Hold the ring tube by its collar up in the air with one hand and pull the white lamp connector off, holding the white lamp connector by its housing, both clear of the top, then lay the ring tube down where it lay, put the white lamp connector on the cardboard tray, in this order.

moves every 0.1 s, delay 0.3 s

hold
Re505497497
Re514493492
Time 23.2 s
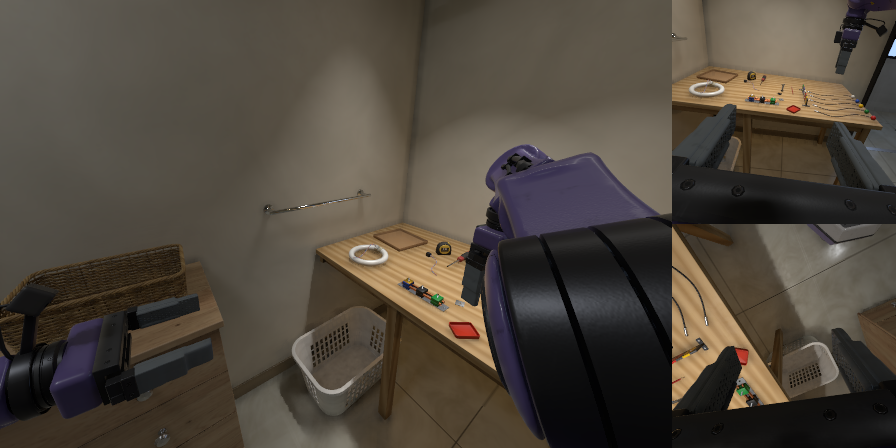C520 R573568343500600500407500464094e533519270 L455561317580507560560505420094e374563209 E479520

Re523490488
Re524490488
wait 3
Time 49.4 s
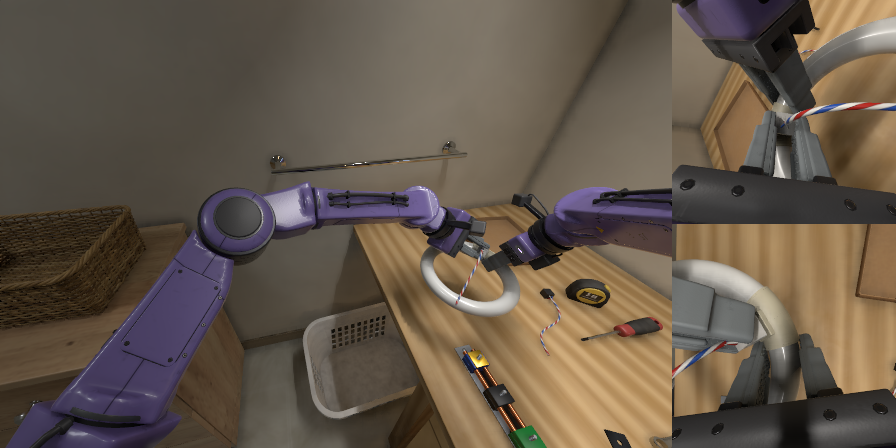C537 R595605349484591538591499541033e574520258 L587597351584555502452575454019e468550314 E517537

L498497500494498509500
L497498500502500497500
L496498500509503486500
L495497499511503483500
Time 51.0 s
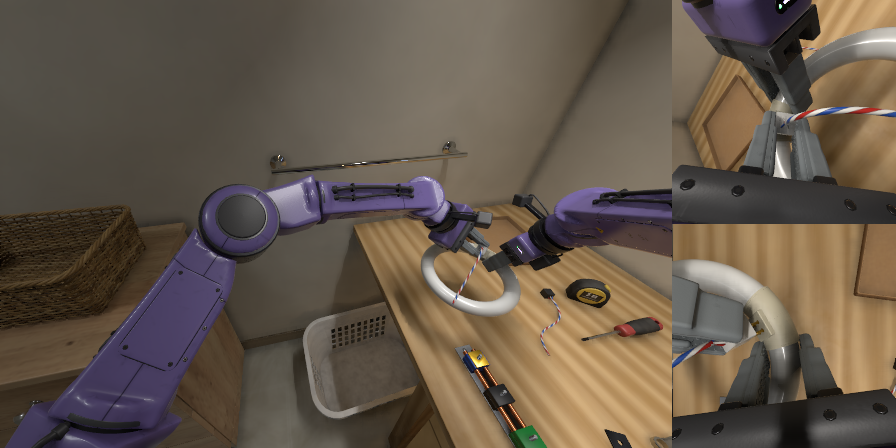C537 R596605349485591538592499540033e574520258 L586595351578562500447567448019e470548312 E517537

hold
L497496497
L494491493
L487483489
R499499501 L479475485
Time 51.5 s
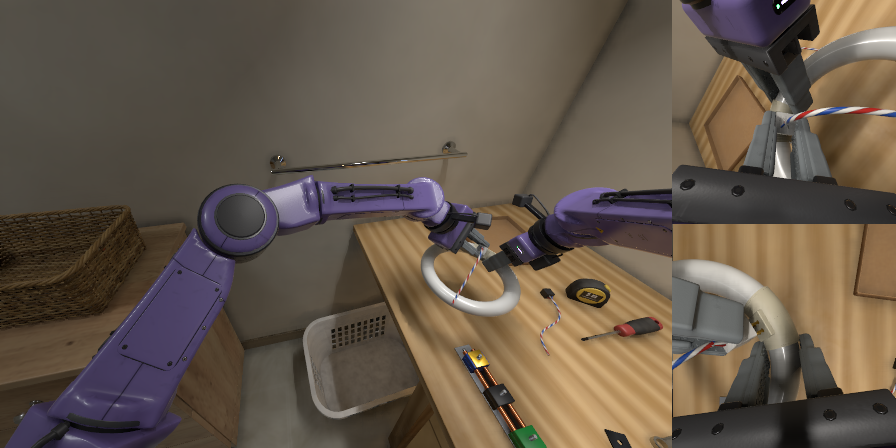C537 R596605349484591538592499540033e574520258 L586595351579562501447568449019e470548312 E517537

R499502506500503500500 L471468484499499500500
R499506514499506500500 L466465486498498500500
R498513526499510500500 L467469494495494501500
R498518537499513500500 L471478504492490501500
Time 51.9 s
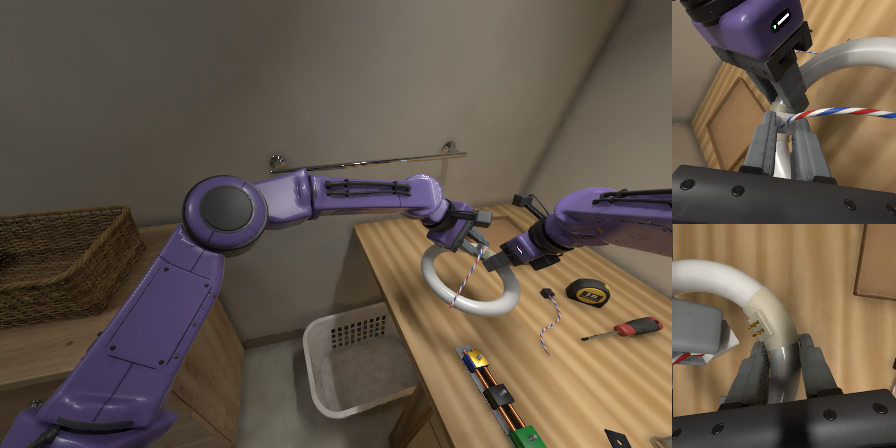C537 R596605349484591538592499540033e574520258 L583592349579562501448568449019e466543311 E517537

R498524544499516500500 L478489514489485502500
R498528546499517500500 L483497520487481502500
R498531545499518500500 L486502524486479502500
R497534543500518500500 L488505525486478502500
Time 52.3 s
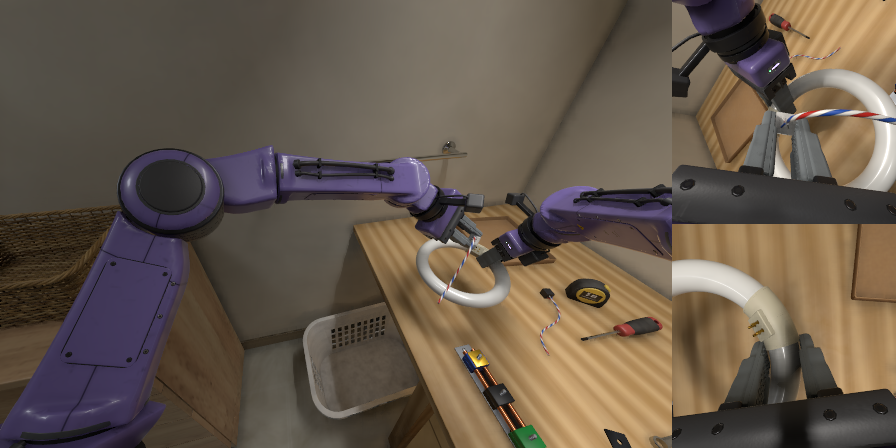C537 R596608355488591538595499532033e572524264 L574582346579562503450566444019e456534308 E517537

R497538539500518500500 L488506525486478502500
R497542534500518500500 L488507525486478502500
R498542525500515500500 L488508525486478502500e508496495
R499539517500512500500 L488509524486478502500
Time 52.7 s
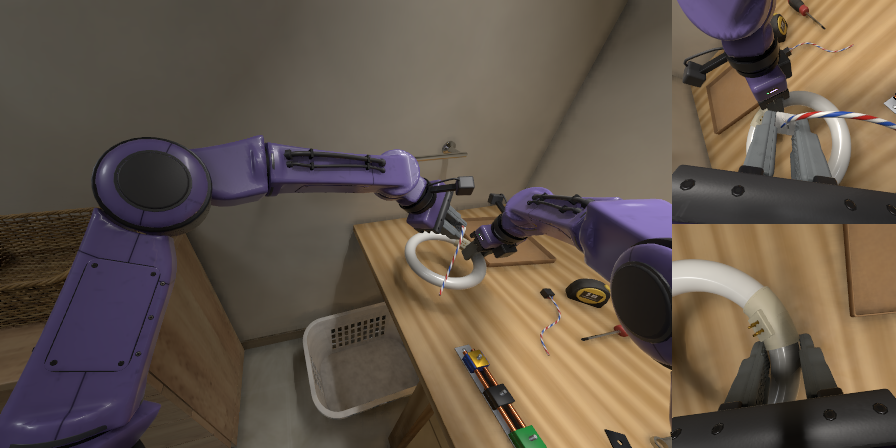C537 R595617369495592538599500514033e569536275 L569582352576564509462556426019e456531305 E517537

R499532509500508500500 L488509524486478502500
R500524504 L488509524486478502500
R500516501 L488510523487479502500
R501510500 L488510523487479502500
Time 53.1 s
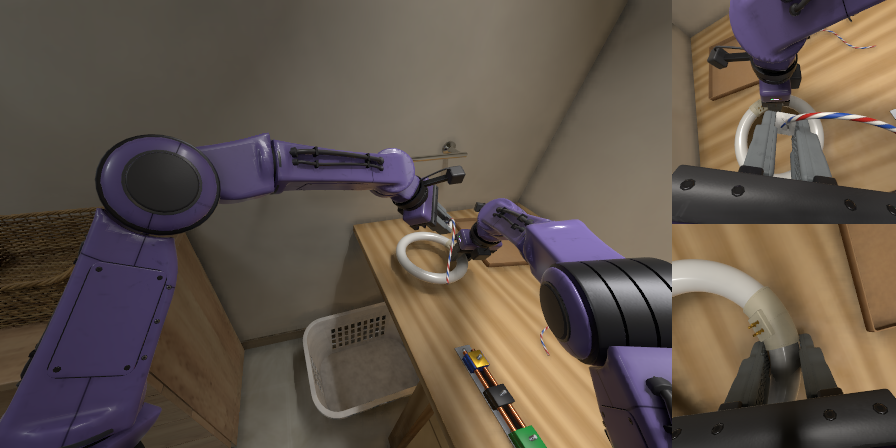C537 R594630378501593538600500497033e567550283 L565584360572568517480542412019e458529304 E517537

L488511523486478502500
R500502500501500500520 L488511523486478502500
L488512523486478502500
L488512522486478502500
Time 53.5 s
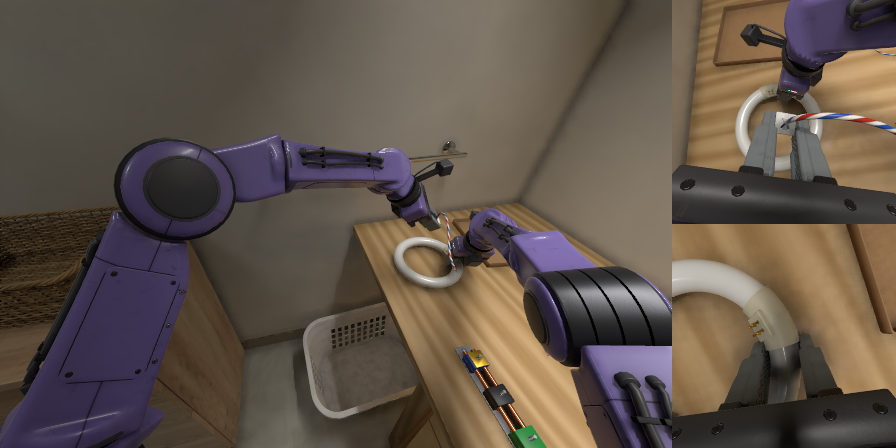C537 R594636379503593538600500493033e567555284 L561588367566572522501529404019e462529302 E517537

R500500500500500500500 L488513522486478502500
R500500500 L489512521487479502500
R500496498 L491511517489483502500
R500491495 L492508513491486502500
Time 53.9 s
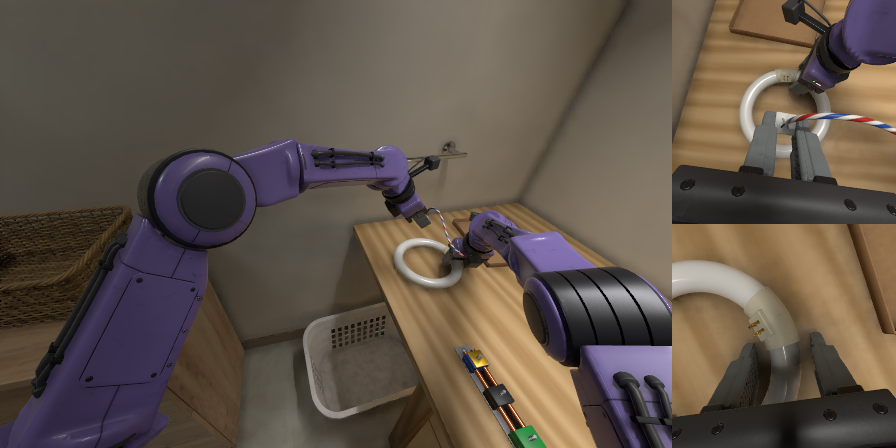C537 R594637379503592539600500493053e567555284 L558591374559577525523514404019e468531302 E517537

R499483491 L495505508
R498475487
R498466484
R498458481 L500500500
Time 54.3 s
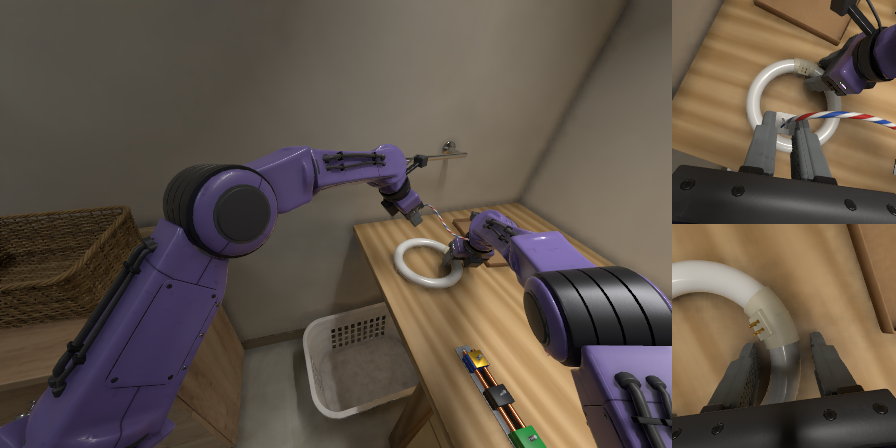C537 R594636379503592538600500493053e567554284 L555595380552581526541502409019e472535303 E517537

R498450479e487463480
R498444477
R498441476
R498439476
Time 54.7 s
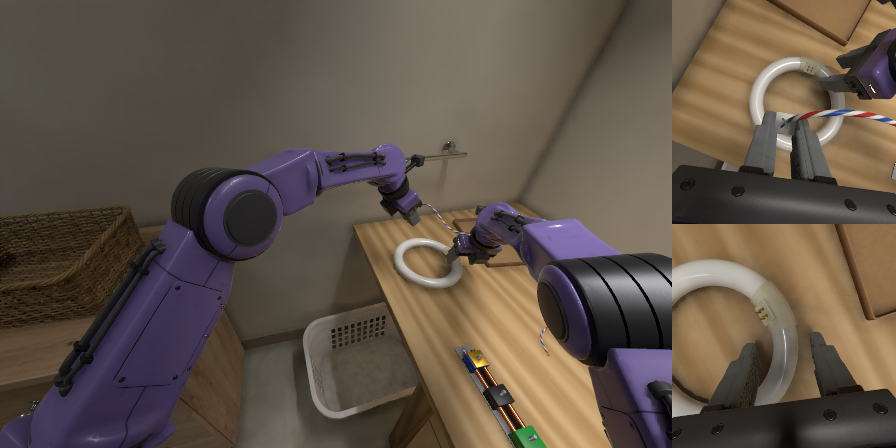C537 R594627375503592539600499493053e564545280 L554595381551582526545500411019e473536303 E517537

R498440476
R498442477e497468471
R498450480e500473474
R499461484
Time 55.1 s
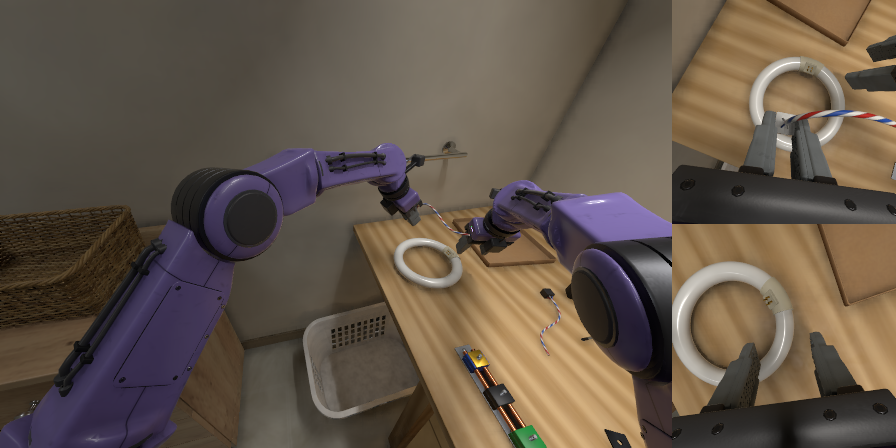C537 R594610368503592539600499493053e560533273 L554595381551582526545500411019e473536303 E517537

R500475490
hold
hold
hold
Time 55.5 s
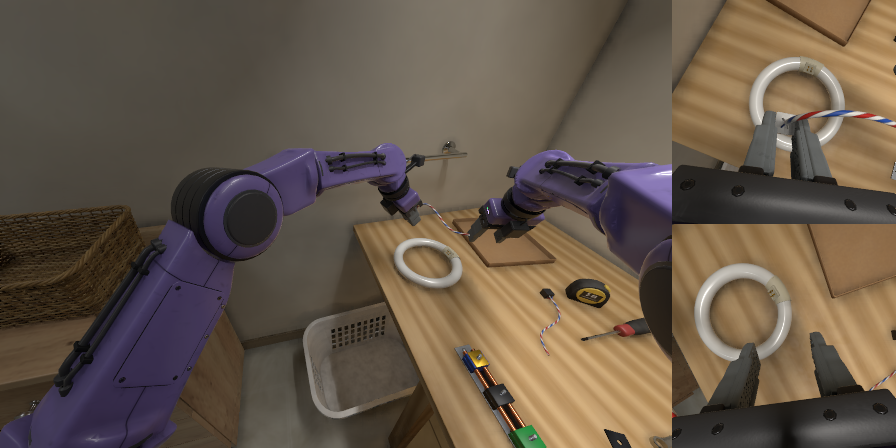C537 R593594362503592539600499493053e559524265 L554595381551582526545500411019e473536304 E517537

hold
hold
B501500495
B502500485
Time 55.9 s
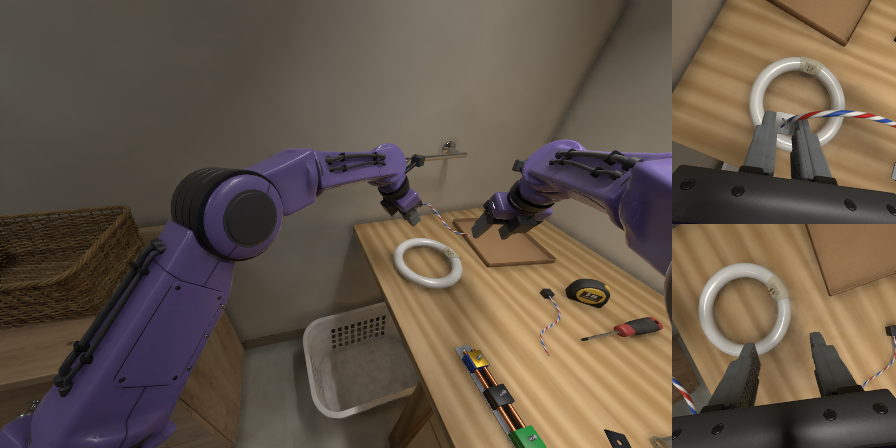C537 R593591360503592538600499493053e559523263 L554595381551582526545500411019e473536303 E517537

R500500500 B503500472
R502500499 L502500499 B504500461
R502500498 B506500451
L502500499 B507500441
R501500499 B508500433
